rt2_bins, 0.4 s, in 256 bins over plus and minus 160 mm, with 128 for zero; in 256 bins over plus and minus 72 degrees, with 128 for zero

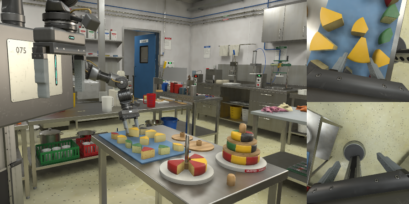R 347 -170 382, 0 0 -100, 0 -100 0, 110. L 187 647 62, 34 -25 -91, -60 -80 0, 59. Base. Camera 680 -618 439, -28 95 -15, 96 29 2

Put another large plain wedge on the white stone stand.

0 128 128 128 128 128 128 0 180 73 157 128 128 163 128 128 128 128
